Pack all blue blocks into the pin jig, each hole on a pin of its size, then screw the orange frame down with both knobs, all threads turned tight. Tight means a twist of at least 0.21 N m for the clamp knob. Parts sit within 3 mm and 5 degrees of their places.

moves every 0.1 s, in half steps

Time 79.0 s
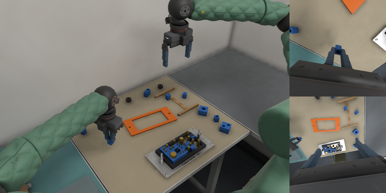C538 R530632477500600500580500559110e652599503 L465695429499600501583501445020e415621313

L636470490498520499500e513470560
L633480491499520497500e514472567
L635484491499520497500e517470575
L636486490501520498500e524468585
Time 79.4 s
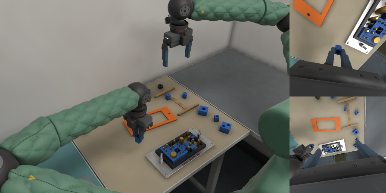C538 R530632477500600500580500559110e651599503 L494691427500600500574500433020e418613326

L637492490500520500500e529468593
L639494491501520498500e536472603
L637498490499520497500e540472607
L633504491499516497500e546474610
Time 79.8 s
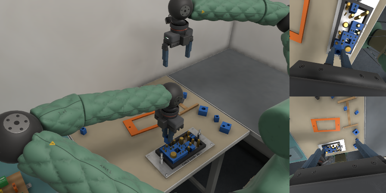C538 R530632477500600500580500559110e651599503 L519690425500600500564500424020e426604347

L624508491501512498500e549480607
L597512492501508498500e543490587
L562512494
L530512496
